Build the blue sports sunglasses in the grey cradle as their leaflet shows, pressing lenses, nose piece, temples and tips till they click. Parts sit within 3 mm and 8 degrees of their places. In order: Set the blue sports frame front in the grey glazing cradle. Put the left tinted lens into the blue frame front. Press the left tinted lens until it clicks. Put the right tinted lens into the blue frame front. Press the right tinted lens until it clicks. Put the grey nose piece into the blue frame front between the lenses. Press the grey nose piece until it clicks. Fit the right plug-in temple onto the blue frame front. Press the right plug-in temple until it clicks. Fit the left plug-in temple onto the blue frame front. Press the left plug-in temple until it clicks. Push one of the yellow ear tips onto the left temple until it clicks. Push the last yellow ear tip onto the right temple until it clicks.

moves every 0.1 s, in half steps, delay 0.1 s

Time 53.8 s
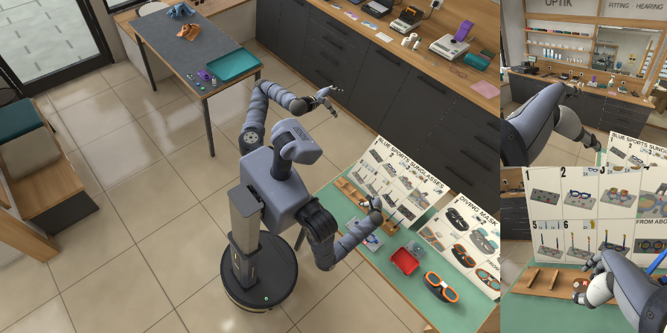C556 R659864440471577557588499547030t515516624i515578625m506544574r490540566l479539560e589842352 L600740495582558501476536410096t515512623i521394624m504394625r487393622l472396602e519755535

R500510500
R499520498
R499522498
R499518498
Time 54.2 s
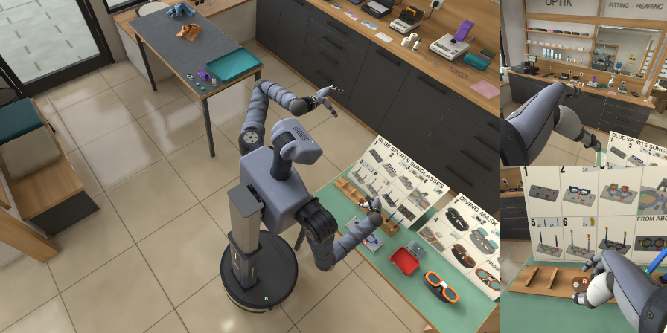C556 R659867440471577557588499547030t515516624i515578625m506544574r490540566l479539560e589842352 L600740495582558501476536410096t515512623i521394624m504394625r487393622l472396602e519755535

R500512500
R500510500
hold
hold
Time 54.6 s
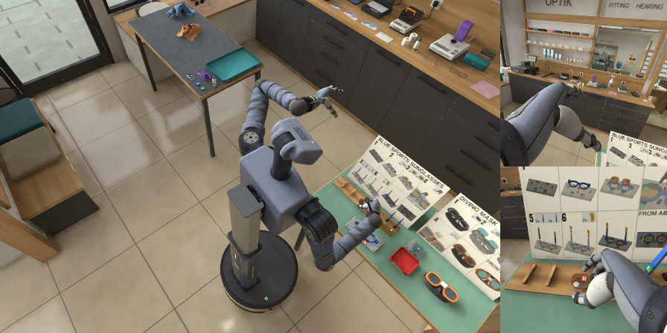C556 R659870440471577557588499547030t515516624i515578625m506544574r490540566l479539560e588842352 L600740495582558501476536410096t515512623i521394624m504394625r487393622l472396602e519755535

Rt500504500i500496500
Rt500505500
Ri500496500
Rt500504500i500496500
Rt500504500i500496500
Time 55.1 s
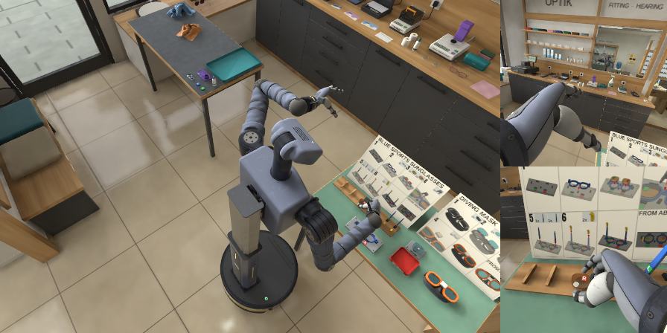C556 R659870440471577557588499547024t515520624i515574625m506544574r490540566l479539560e588842352 L600740495582558501476536410096t515512623i521394624m504394625r487393622l472396602e519755535

Ri500496500
Rt500504500i500496500
Rt500501500i500499500
Rt500504499i501497499m500500499r500500499
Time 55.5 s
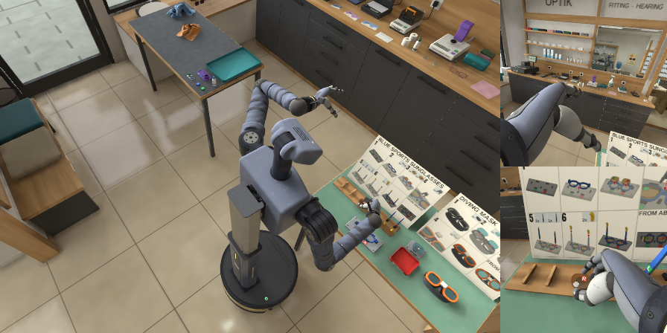C556 R659870440471577557588499547019t516523625i515571625m506544574r490540566l479539560e588842352 L600740495582558501476536410096t515512623i521394624m504394625r487393622l472396602e519755535

Rt500508498i501492498m500500497r500500497l500500498
Rl501500497
Rm500500497r500500497
Rt500507499m500500497r500500497l501500497
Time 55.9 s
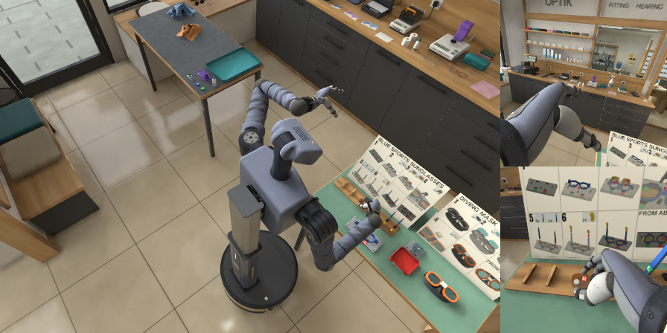C556 R659870440471577557588499547018t515524624i515570625m507544572r490540563l479539557e588842352 L600740495582558501476536410096t515512623i521394624m504394625r487393622l472396602e519755535

Rm500500497
Rm500500497r500500497l500500498
R500498500m500500497r500500497l500500498
R499486493
R499476483t501508498i501492499m500500497r499501497l500501498
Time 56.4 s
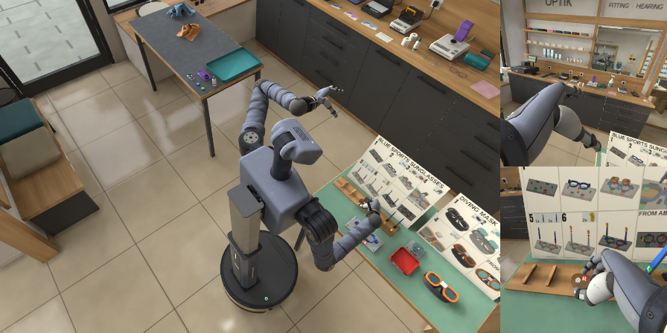C556 R659869439471577557588499547018t515524624i515570625m507544567r491540559l479539554e588842352 L600740495582558501476536410096t515512623i521394624m504394625r487393622l472396602e519755535

R499478454t500505499i500495499
R498484426t500503500i500497500m500501499r499502500
R498492406498498501500m500500501l500501501
R500498393m500500502r500501502e481486427
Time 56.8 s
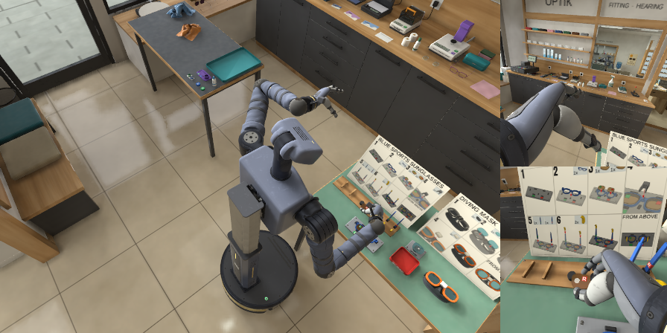C556 R658865427471577557588499547019t515524625i515570625m507544565r490541558l479540552e587841345 L600740495582558501476536410096t515512623i521394624m504394625r487393622l472396602e519756535

R502502389t501505499i501495499m500500502l500500502e477482428
R502504392e477478431
R504504398e482478440
R506506410
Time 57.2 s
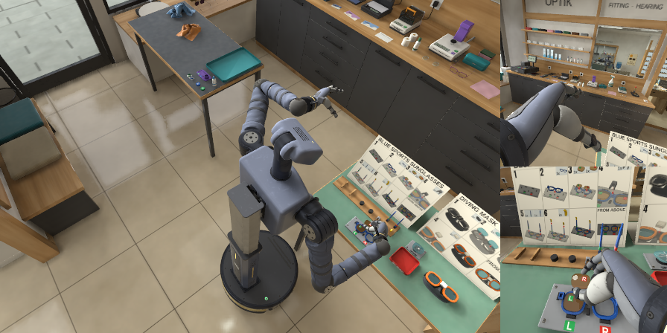C556 R658865403470577556588500547018t516524625i515570625m507544567r490542560l478540554e582837329 L600740495582558501476536410096t515512623i521394624m504394625r487393622l472396602e519755535

R505508434501500502500
R504510458
R503510482
R502508496
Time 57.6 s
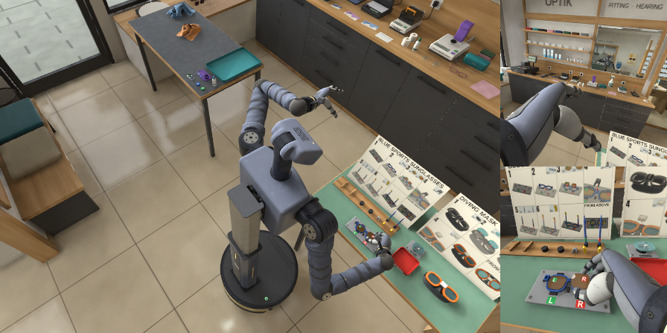C556 R659867390470577557588500547018t516524625i515570625m507544567r490542560l478540554e579834321 L600740495582558501476536410096t515512623i521394624m504394625r487393622l472396602e519756535

hold
R498502501
hold
hold
R502504499498496504500
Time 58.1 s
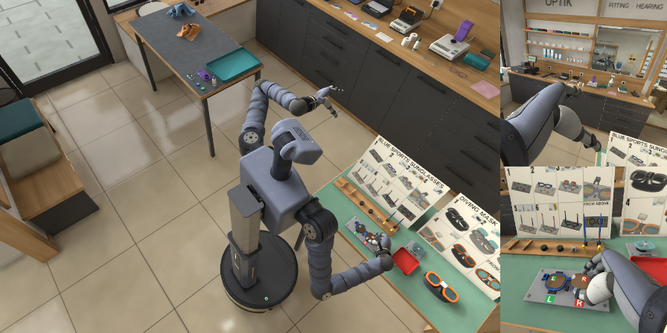C556 R659868390470577557588500547018t516524625i515570625m507544567r490542560l478540555e579834321 L600740495582558501476536410096t515512623i521394624m504394625r487393622l472396602e519756535

R503508500497494505500
R503508500
R501510502t500504499i500497499m500500501r500500501
Rt500501500i500499500r500500501
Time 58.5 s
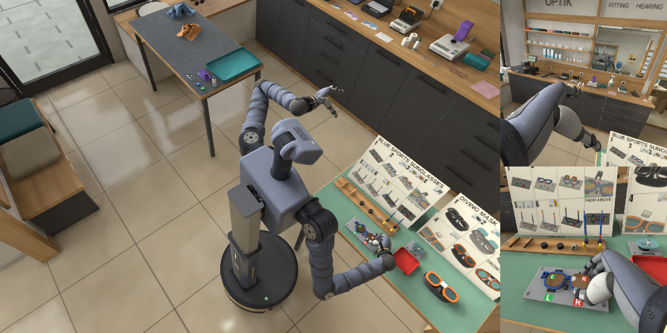C556 R659870390466577555587503549018t516524625i515570625m507544567r490542560l478540555e581833321 L600740495582558501476536410096t515512623i521394624m504394625r487393622l472396602e519756535

R500502500500498500500t500499500i500501500m500500499r500500499
Rt500498500i500502500m500500499r500500499
R500500500t500497500i500503500
Rt500496500i500505500
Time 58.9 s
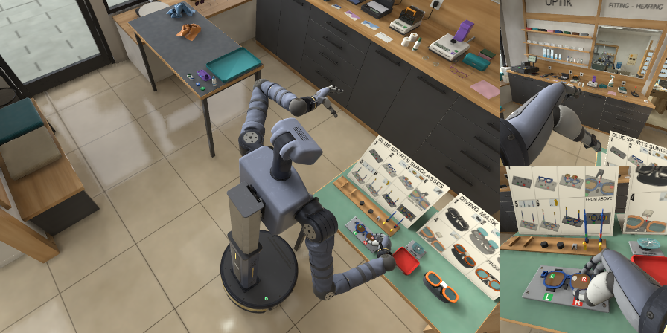C556 R659870390466577554586503550021t516522625i515571625m507544567r490542560l478540555e582833321 L600740495582558501476536410096t515512623i521394624m504394625r487393622l472396602e519756535

hold
Ri500506500
Ri500506501
Ri500506501
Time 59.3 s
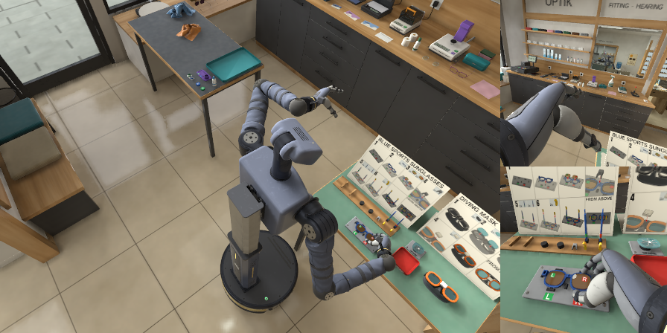C556 R659870390466577554586503550025t516519625i516572625m507544567r490542560l478540555e582833321 L600740495582558501476536410096t515512623i521394624m504394625r487393622l472396602e519756535

Ri500505501
Rt500499500i499500500m500500503r500500502l500500502
Ri500498500m500499505l501499503
Rm500500505l501499504
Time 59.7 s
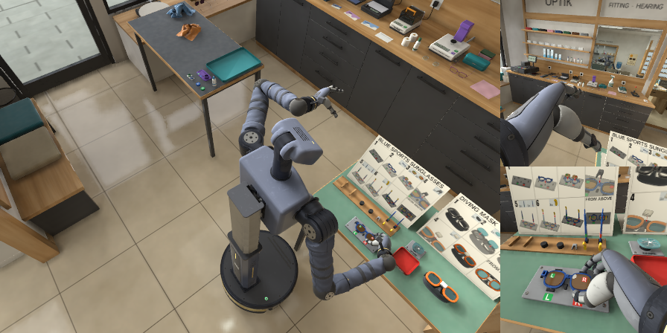C556 R659870390466577554586503550028t515518625i515578626m507544568r490541561l478540555e582833321 L600740495582558501476536410096t515512623i521394624m504394625r487393622l472396602e519756535

Rm500500504r500500502
Rm500500503r500500502l500500502
R500492500r500500502
R500486500t500505500i500495500r500499503l500500501
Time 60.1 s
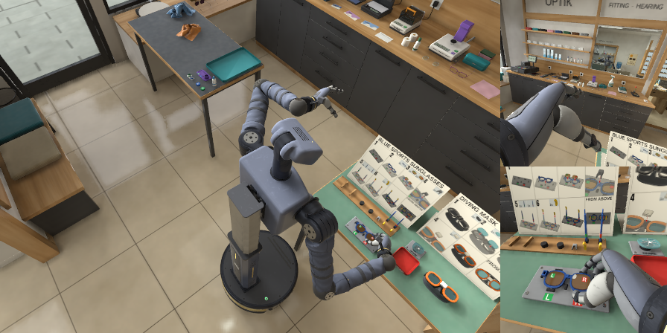C556 R659870390466577554586503550027t515518625i515576626m507544573r490541563l479539559e582833321 L600740495582558501476536410096t515512623i521394624m504394625r487393622l472396602e519756535

Rt500512500i500487500
R498498501502500499500t500512500
Rt500511500
R500502500502500499500t500505499i500494499l500500499
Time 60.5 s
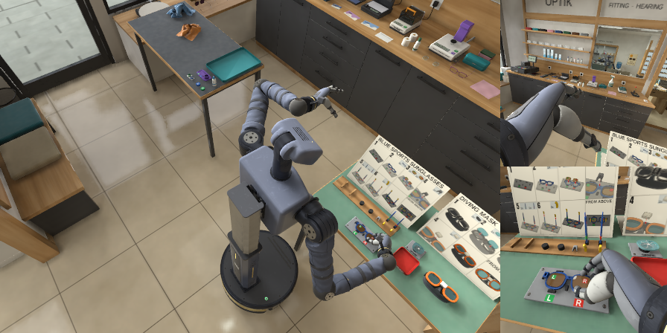C556 R659868390466577555586502550011t516528625i516565626m507544574r490540566l479539560e582833321 L600740495582558501476536410096t515512623i521394624m504394625r487393622l472396602e519756535

R500502500t499501500l501500500
R497502500500500497500t499501499
R499508498t500505498i501494498m500500498r500500498l500500499
R502514499t500501500i500499500m499500500r500500501l499500500
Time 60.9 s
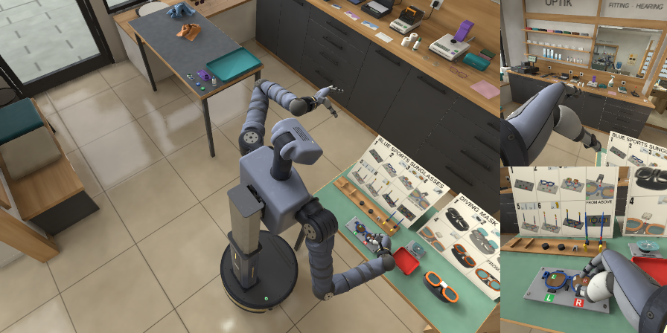C556 R659869390468577555586500550005t515532624i516560625m507544574r490540566l479539560e581833321 L600740495582558501476536410096t515512623i521394624m504394625r487393622l472396602e519756535

R502518499500500500500t500505499i500496499m500500499r500500499l500500499
R499522498t500508498i500496499m500500497r500500497l501500497
R499530498t500509498r500500497
R499532498m500500497r500500497
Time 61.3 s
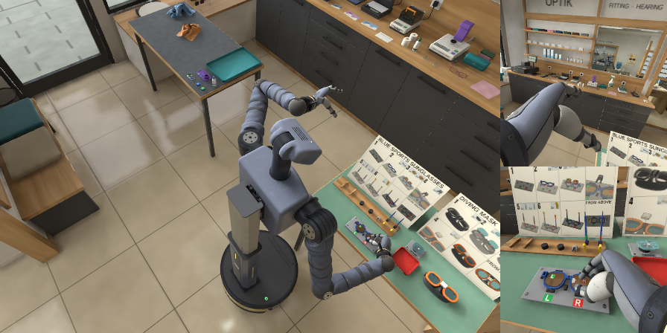C556 R659870390469576556587499550004t516531624i517556624m506544571r490540563l479539557e581834322 L599739495582557501476536410096t515512623i521394624m504394625r487393622l472396602e519755535

R497534497m500500497r500500497l501501498
hold
Rm500500497r500500497l500500498
Rm500500497r500500497l500500498
R497530497t500511497i500497499m500500497l500500498
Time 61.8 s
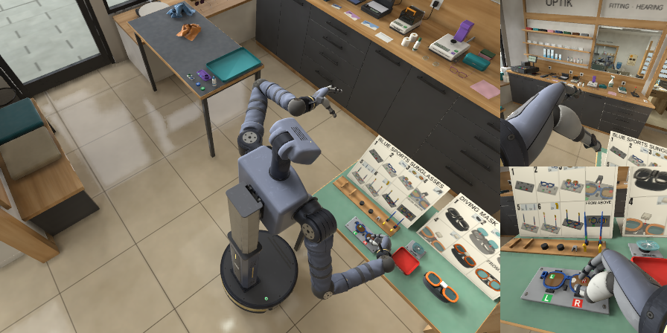C556 R660870390469576557586498550004t517530625i517555623m507544567r490540560l479540554e581834322 L599739495582557501476536410096t515512623i521394624m504394625r487393622l472396602e519756535

R497516497t500513496i500495498m500500497r500501498l500501498
R496498498497502503500i500494498
R498482501498506501500t500513496m500501498l500501499
R501470504500510500500t500510497r499501499l500501499
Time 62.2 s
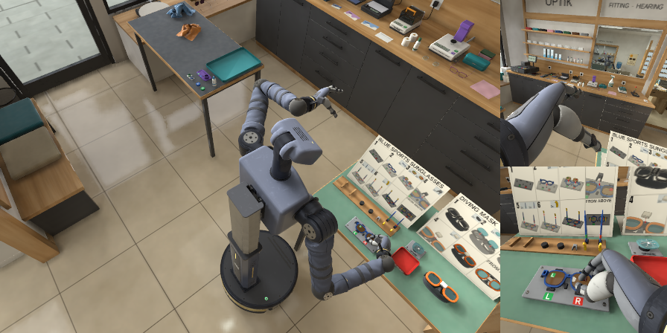C556 R659870390468576556587500549000t516534623i517551622m507544564r491541557l479541552e580834321 L600740495582558501476536410096t515512623i521394624m504394625r487393622l472396602e519756535

R503476503500508500500e507478468
Rt498497501i498510504m500500502r500500501l500500501e525456443
Rt498495502i498510504m500499508r500499507l501498506e521466457
Rt499494502
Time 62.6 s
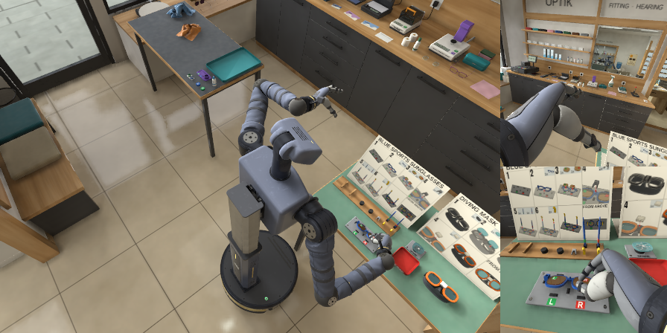C556 R659865390470577557589500546000t515537623i516555624m507545564r490541557l478541552e582829314 L600739495582557501476536410096t515512623i521394624m504394625r487393622l472396602e519755535

Rt500497501l500499504
R498498501t500499500r500500502l500500502
Rt500501500m500500502r500500502l500500502
Rr500500502e505494493
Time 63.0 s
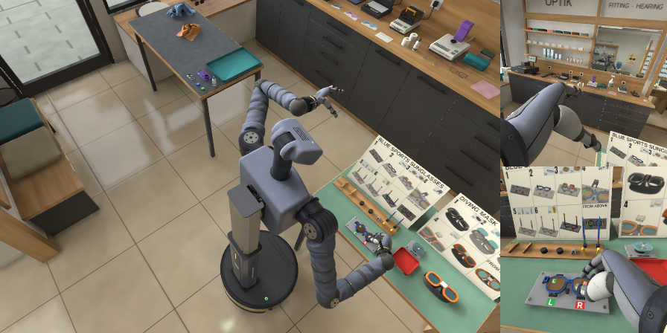C556 R659866391470576557589500546004t515533624i515560626m507544571r490540564l479540557e583827312 L600739495582558501476536410096t515512623i521394624m504394625r487393622l472396602e519755535

Rm500500502r500500502e520472471
R502500499m499500502l500500501e537448451
Re545436447
Re548432455
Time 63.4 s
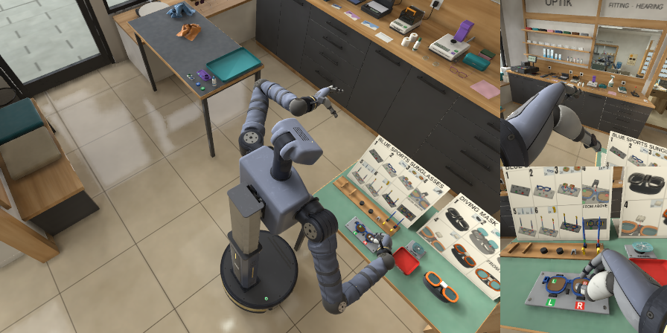C556 R660866391470576557589500546003t515534625i515560626m506544573r490540566l479539559e587821306 L600740495582558501476536410096t515512623i521394624m504394625r487393622l472396602e519756535

Rm500500501e550430464
Re551432471
Re550434479
Re549438488
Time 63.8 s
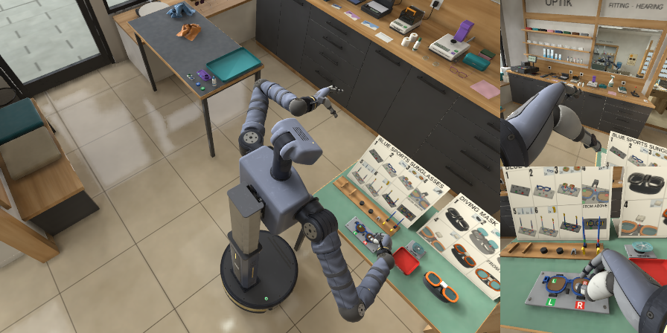C556 R659866391470576557589500546003t515534625i515560626m506543574r490540566l478539559e598806298 L600740495582558501476536410096t515512623i521394624m504394625r487393622l472396602e519756535

Re545444494
Re538454499
Re531460500
Re529466504
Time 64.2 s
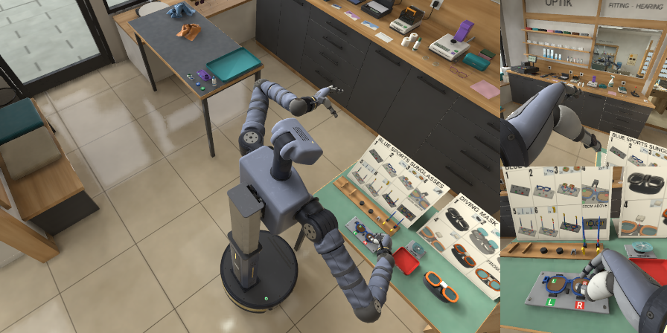C556 R659866390470576557589500546003t515534625i515560626m506543574r490540566l478539559e608794296 L600740495582558501476536410096t515512623i521394624m504394625r487393622l472396602e519755535

Re525470505
Re519476505
Re517480504
Re517480504
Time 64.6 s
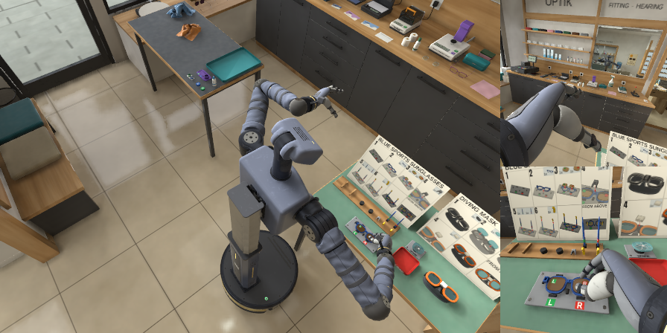C556 R659866391470576557589500546003t515534625i515560626m506543574r490540566l478539559e614787297 L600740495582558501476536410096t515512623i521394624m504394625r487393622l472396602e519755535

hold
R498500501500502500500t500495500i499505500e510486502
R501498504500508500500t500493500i499507500
R504496507502516499500
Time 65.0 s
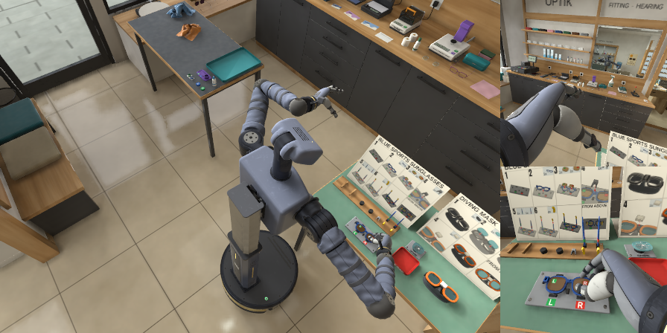C556 R659866391471577558590500544006t515531625i515562626m506544574r490540566l478539559e617784297 L600740495582558501476536410096t515512623i521394624m504394625r487393622l472396602e519756535

R505496512502524499500i500503500
R506496516503530500500
R505496519503534500500
R501502520502536499500
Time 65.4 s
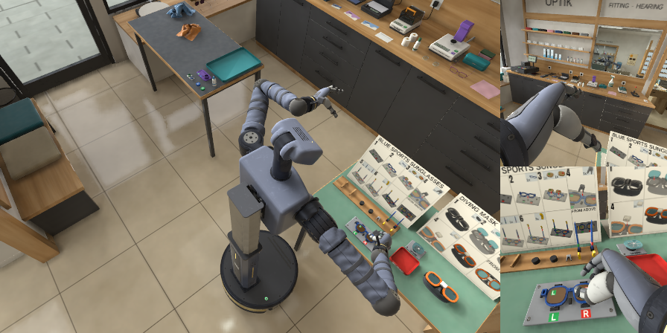C556 R661865394484575564597499526013t515527624i515566626m506544575r490540566l478539559e620780299 L600740495582558501476536410096t515512623i521394624m504394625r487393622l472396602e519756535

R502502522502536499500
R501502523502536499500
R500502526502536499500
R500502526502536499500e513536528
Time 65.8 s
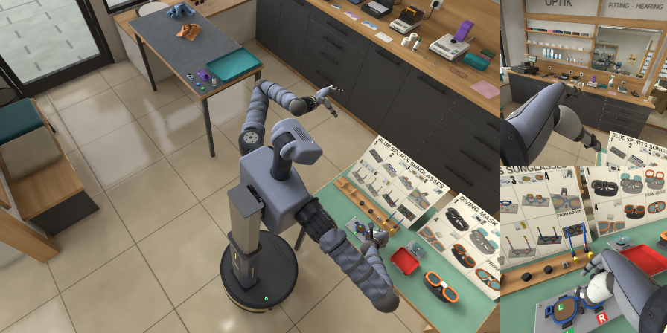C556 R662865399502575567600498498013t515527625i515566626m506544575r490540566l478539559e622784302 L600740495582558501476536410096t515512623i521394624m504394625r487393622l472396602e519756535

R502502524502538499500e511542532
R503500526503538497500e504552533
R502500524503536497500e498556535
R500500526502534499500e479574531
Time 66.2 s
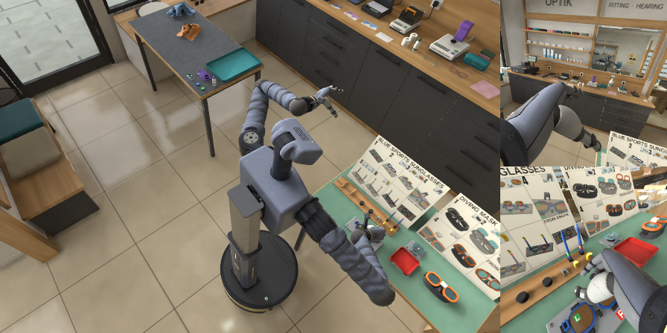C556 R664865404522573565595498470013t515527625i515566626m506544575r490540566l478539559e624794309 L600740495582558501476536410096t515512623i521394624m504394625r487393622l472396602e519756535

R502500524502536499500e466586534
R504502520503538500500e473576543
R505500522503536497500
R505500522502536499500
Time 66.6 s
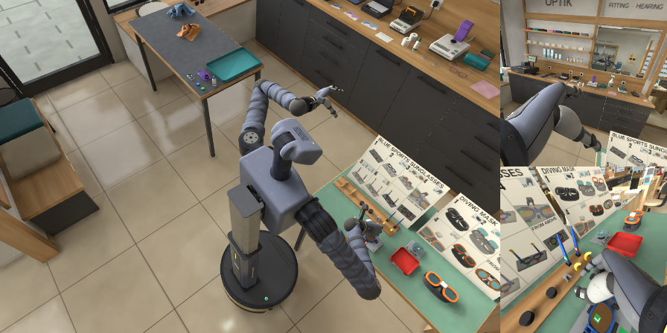C556 R665865409539572557584498445013t515527625i515566626m506544575r490540566l478539559e619810317 L600740495582558501476536410096t515512623i521394624m504394625r487393622l472396602e519756535

R506498523502538499500
R506498523503538497500e470562567
R508496522503536497500e455568568
R508500519502536499500e451564572
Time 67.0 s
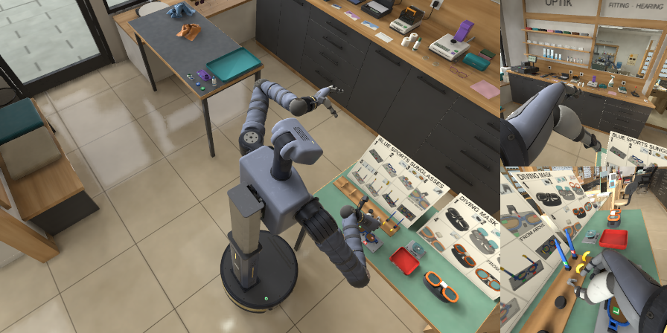C556 R667865414554570546565499424013t515527625i515566626m506544575r490540566l478539559e616823331 L600740495582558501476536410096t515512623i521394624m504394625r487393622l472396602e519755535

R510500518502536499500e451554579
R511504517502536499500e463538577
R513506515503534497500e481522571
R513508513503528497500e484516562
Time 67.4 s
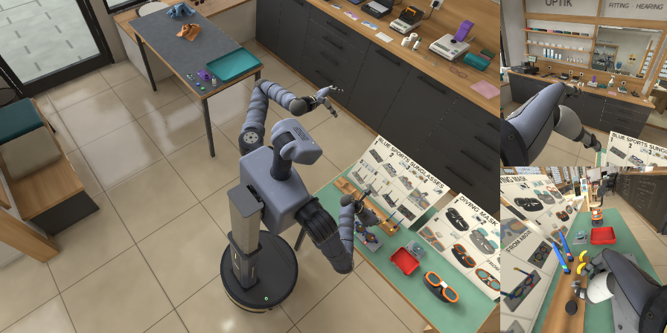C556 R670865417565570530542499409013t515527625i515566626m506544575r490540566l478539559e606834348 L600740495582558501476536410096t515512623i521394624m504394625r487393622l472396602e519755535

R510510510502520499500e483512548
R507508505500514500500e486508533
R504504502e493504516
hold
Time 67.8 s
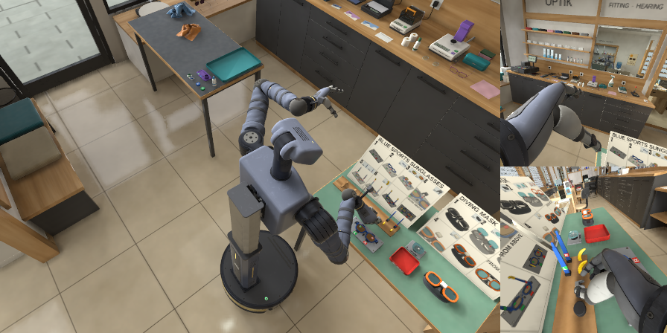C556 R672867418569569521529500404013t515527625i515566626m506544575r490540566l478539559e603837359 L600740495582558501476536410096t515512623i521394624m504394625r487393622l472396602e519755535

R500500500
hold
R500502500
R506512501502500499500
R511520501e488506507
R513520503e483508511
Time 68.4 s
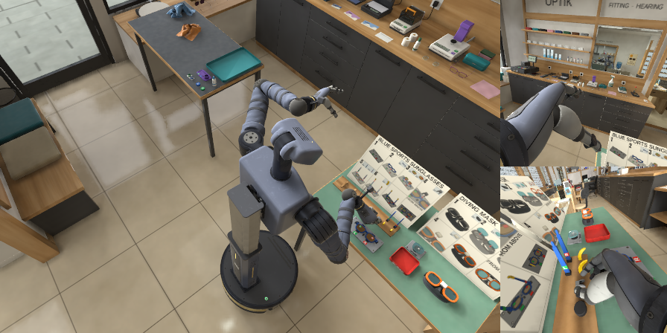C556 R673868418570569521529500404013t515527625i515566626m506544575r490540566l478539559e603837359 L600740495582558501476536410096t515512623i521394624m504394625r487393622l472396602e519756535

R510518502e486506511
R506512501503500500500e488504507
R503508500e488504505
R503504500500500500500e493502504
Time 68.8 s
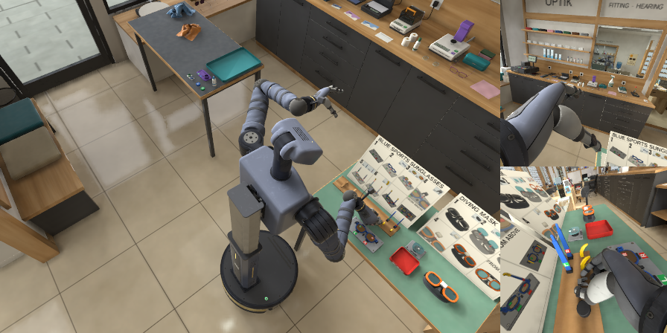C556 R675872419570568522529501404013t515527625i515566626m506544575r490540566l478539559e599839362 L600740495582558501476536410096t515512623i521394624m504394625r487393622l472396602e519756535

hold
hold
Rt500506500i500495500
hold
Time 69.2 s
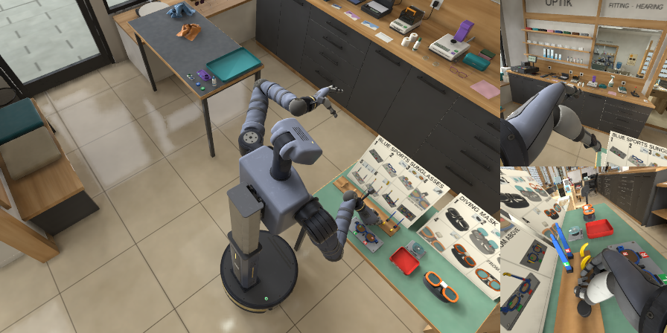C556 R675872419570568522529501404013t515527625i515566626m506544575r490540566l478539559e599839362 L600740495582558501476536410096t515512623i521394624m504394625r487393622l472396602e519756535

Rt499506500i500494500
Rt499505500i500493500
Rt499505500i500494500
Rt499502499i500496499
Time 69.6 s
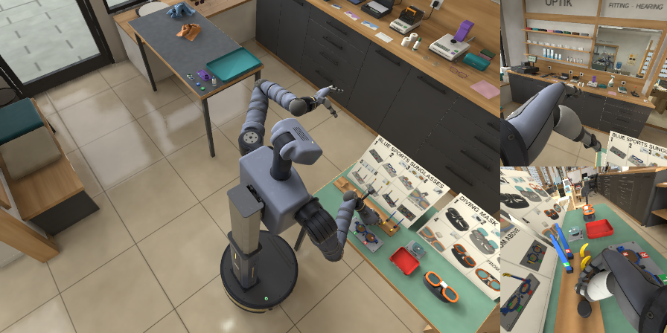C556 R676872419570568522529501404005t516532625i516560626m506544574r490540566l478539559e599839362 L600740495582558501476536410096t515512623i521394624m504394625r487393622l472396602e519756535

R498504501t500506498i501493497m500500499r500500499
Rt501511496i502489495m500500497r500500497l501500497
Rt500514495i502487495
Rm500500497r500500497
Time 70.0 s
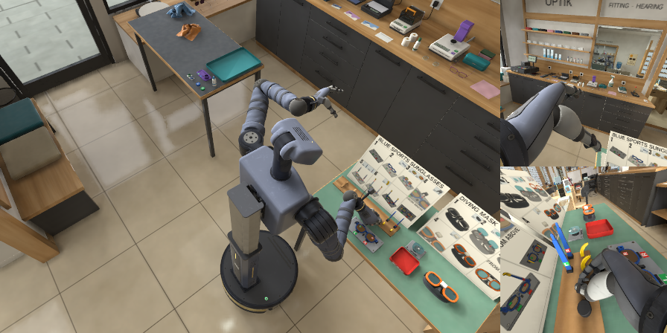C556 R675872419570568522529501404003t516533624i516558625m506544573r490540564l479539558e598839362 L600740495582558501476536410096t515512623i521394624m504394625r487393622l472396602e519756535

Rm500500497r500500497l501500498
Rm500500497l500500498
Rm500500497r500500497l500500498
R499498498m500500497r500500497l500500498
R497488497
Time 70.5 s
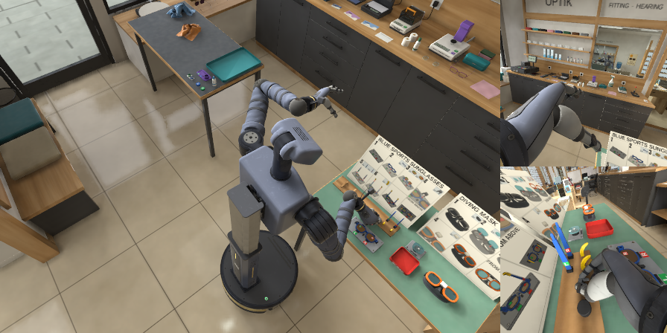C556 R675872419570568522529501404002t516534624i516558625m506544569r490540561l479539555e598839362 L600740495582558501476536410096t515512623i521394624m504394625r487393622l472396602e519756535

R492476494500498500500t500511497i502490497m500500497r500501497l500501498e485506491
R475474482500492500500t500507498i501493498m500500497l500501498e466512474
R455476467500486500500t500505499i501494499r500501499l500501499e448516452
R441480448499482498500t501506498r499502500l500501500e439512423
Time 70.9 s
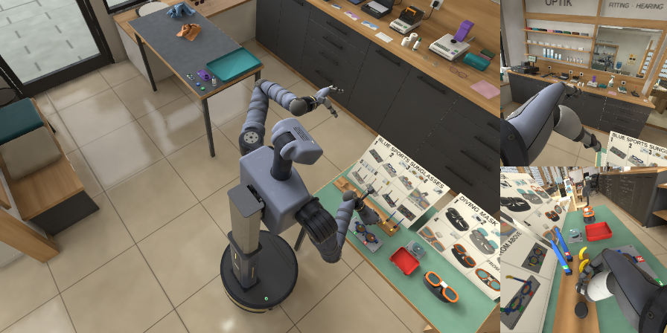C556 R673869417569569524532501405003t515534624i516559625m506544566r490541557l479540552e595840360 L600740495582558501476536410096t515512623i521394624m504394625r487393622l472396602e519756535

R435484434499480498500i501493498
R444488432500480500500t501508498i501492497
R456492440498482501500t500509498i501491497r500500499l500500499
R471498456498486501500t500508498i501493498m500501499r500500499
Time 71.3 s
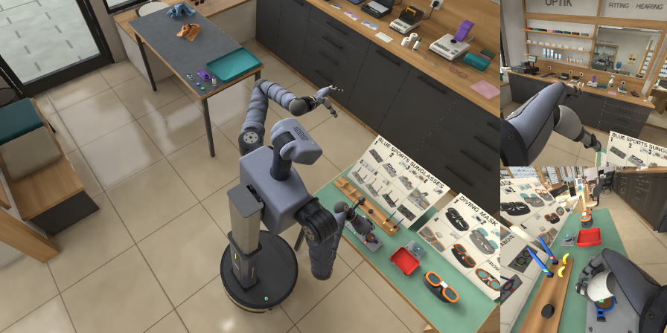C556 R659865405565569533545501411003t516533624i516558626m506544565r490543558l478541552e583841340 L600739495582557501476536410096t515512623i521394624m504394625r487393622l472396602e519756535

R483504473500492500500t500506498i501495498m500501500
R493508488500496500500m500500501r500500501l501500501
R499508496
hold
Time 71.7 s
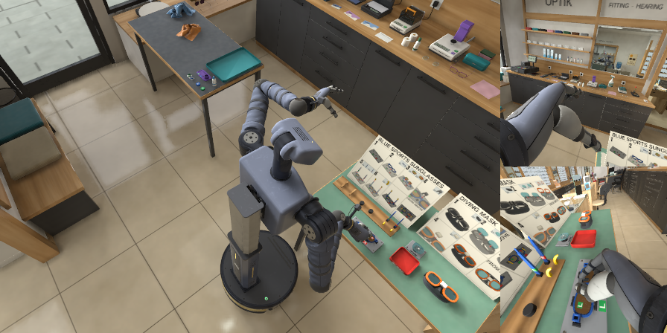C556 R654865398561569538552501414004t515533624i516558625m506545564r490542557l478541552e580837329 L600740495582558501476536410096t515512623i521394624m504394625r487393622l472396602e519756535

R500502500
hold
hold
R501504502502504499500
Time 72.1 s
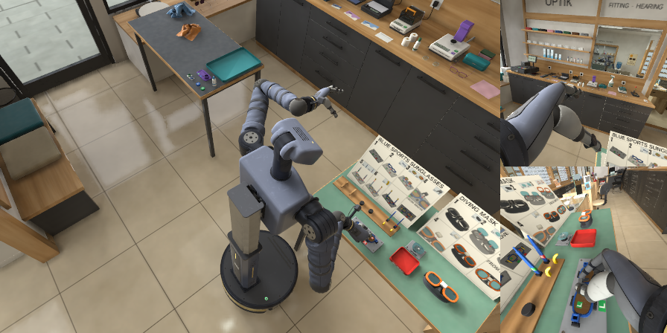C556 R654866398561569538552501414003t515533624i516558625m506544565r490542558l479541553e580837329 L600740495582558501476536410096t515512623i521394624m504394625r487393622l472396602e519756535

R503508503503506497500
R500510503503506497500
R500510503502506499500
R500512500
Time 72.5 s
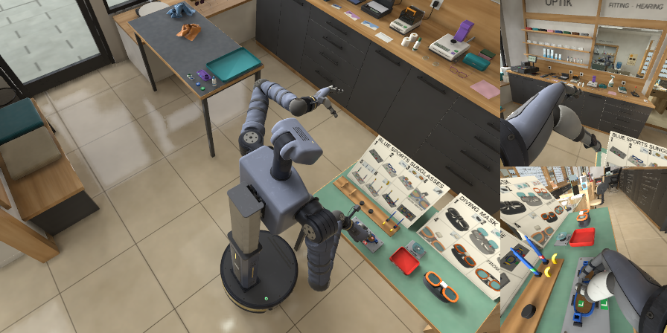C556 R655868399564568536548501412003t515533624i516558625m506544565r490542558l479541553e579838331 L600740495582558501476536410096t515512623i521394624m504394625r487393622l472396602e519755535

R500512500t501505499i501496499
Rt500502500i500499500
Rt500499500i500501500
Rt500498500i500502500
